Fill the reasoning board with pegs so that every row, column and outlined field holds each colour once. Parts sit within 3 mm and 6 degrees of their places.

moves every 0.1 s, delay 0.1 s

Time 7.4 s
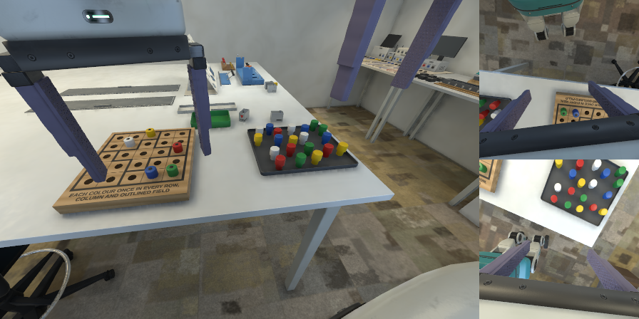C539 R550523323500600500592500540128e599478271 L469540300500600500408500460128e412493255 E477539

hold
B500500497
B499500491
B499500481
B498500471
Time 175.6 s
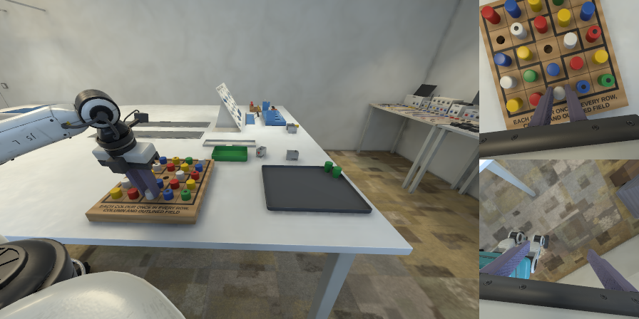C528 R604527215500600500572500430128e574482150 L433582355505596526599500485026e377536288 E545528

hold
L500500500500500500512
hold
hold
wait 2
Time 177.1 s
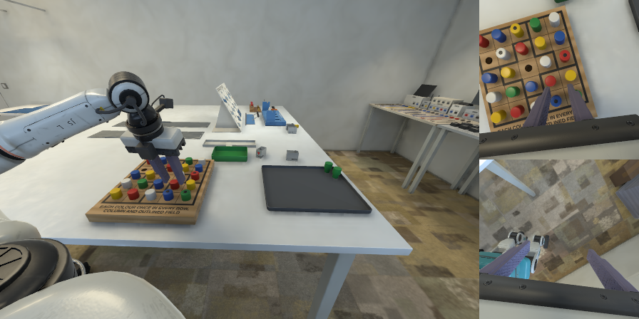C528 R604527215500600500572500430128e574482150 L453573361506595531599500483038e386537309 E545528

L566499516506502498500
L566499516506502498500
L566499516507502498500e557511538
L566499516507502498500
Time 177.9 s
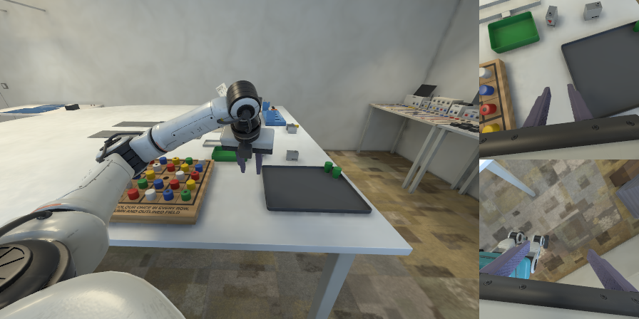C528 R604527215500600500572500430128e574482150 L511573375511587548598499478038e435546343 E545528

L566498517507502498500
L566498517507503498500
L566499517508503498500
L566498517508503498500
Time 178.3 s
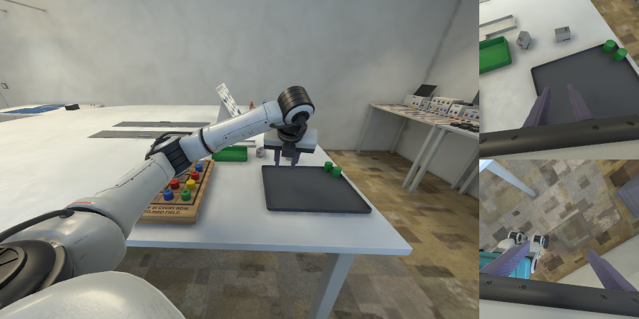C528 R604527215500600500572500430128e574482150 L539572382514582555597499475038e460546344 E545528

L566498517507502497500
L566498517507502497500
L562500516507503498500
L557502515507503498500
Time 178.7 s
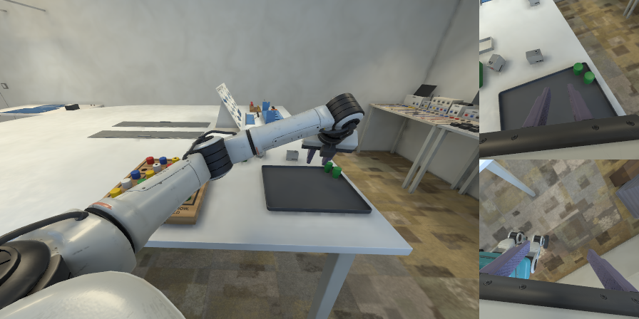C528 R604527215500600500572500430128e574482150 L568572389518576562596500473038e485543337 E545528

L544505512506502498500
L527509509
L513508506502501499500
L505504504
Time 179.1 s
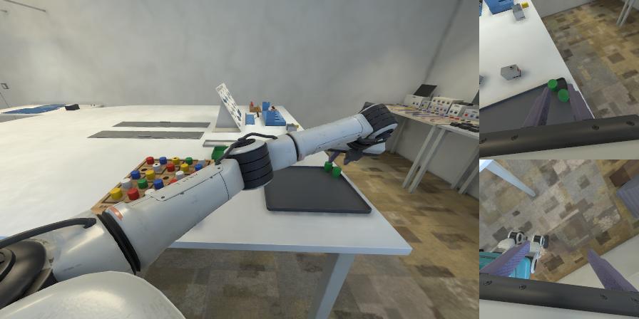C528 R604527215500600500572500430128e574482150 L587575393520572567596500471038e503540325 E545528

L501501502
hold
hold
hold
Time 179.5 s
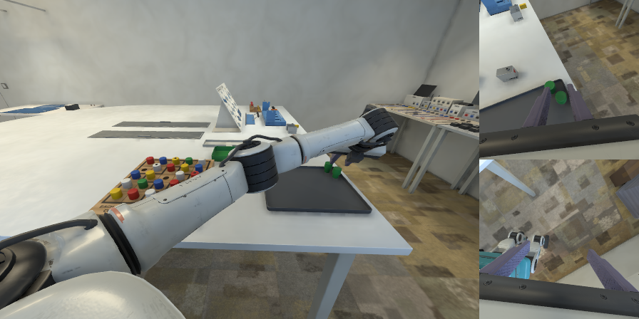C528 R604527215500600500572500430128e574482150 L588576394521571567595500470038e504541324 E545528

L500511500
L501520500
L500521500
L500515500
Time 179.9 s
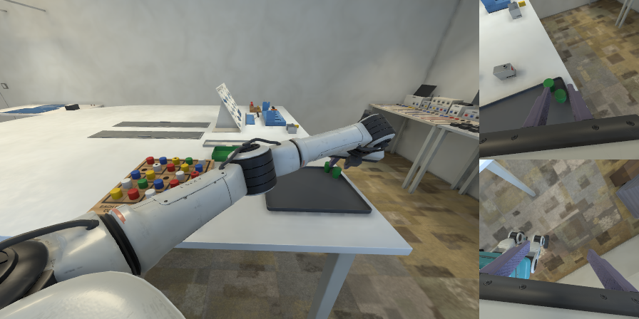C528 R604527215500600500572500430128e574482150 L588580394521571567595500470038e504543325 E545528

L500507500
hold
hold
hold
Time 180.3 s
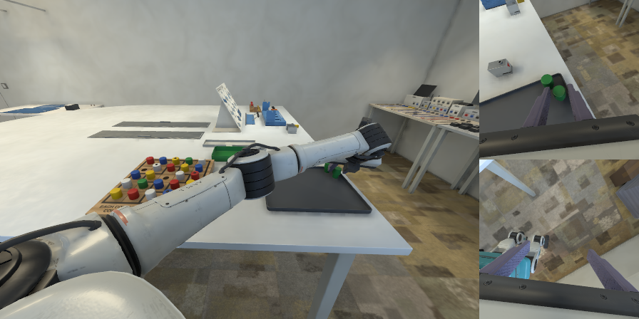C528 R604527215500600500572500430128e574482150 L588584394521571567595500470038e503545325 E545528

L500500500500500500479
hold
hold
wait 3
L500495500
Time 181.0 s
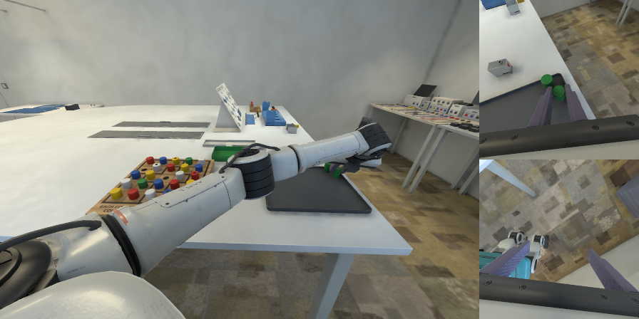C528 R604527215500600500572500430128e574482150 L588584394521571567595500470026e503545325 E545528

L500484500
L494471500
L482460500500499500500
L465463501500497500500
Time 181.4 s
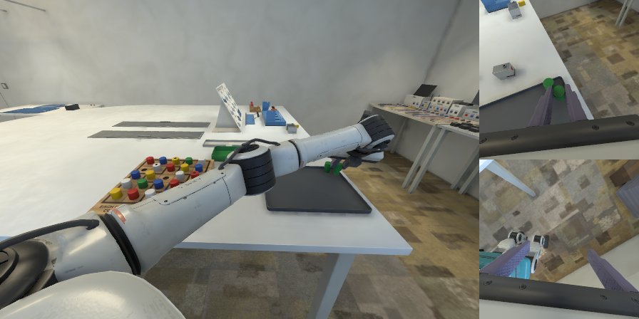C528 R604527215500600500572500430128e574482150 L586575394521571568595500470026e500540328 E545528

L451477501500496500500
L441490502500495500500
L436497502499495500500
L433500501499495501500
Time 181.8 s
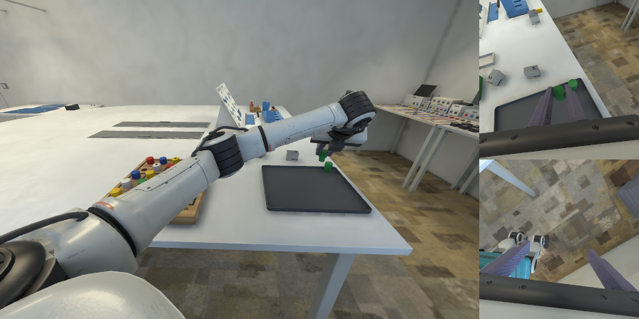C528 R604527215500600500572500430128e574482150 L568566394518570569597500475026e485541337 E545528

L432502501499494501500
L432502501499494501500
L432502501499494501500
L432502501499494501500
